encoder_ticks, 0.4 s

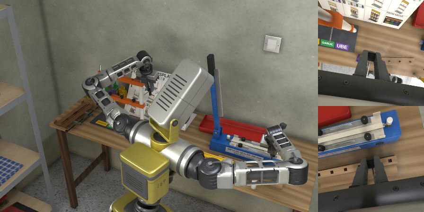R joints 100 55 -107 100 -103 54 36, 555 -242 160, 48 13 -86, 27 -96 0, 15. L joints 140 78 -119 103 -85 96 37, 416 426 305, 25 5 -97, 25 -97 1, 15. Torso joints 367. Base. Camera -814 -748 1294, 62 56 -54, 67 -74 0
3189,2668,826,3184,877,2667,2453,15,3641,2938,699,3218,1084,3138,2470,15,367,0,0,2048

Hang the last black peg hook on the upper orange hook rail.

3189,2668,826,3184,876,2666,2453,1,3698,2939,696,2974,1052,3212,2215,0,367,0,0,2048
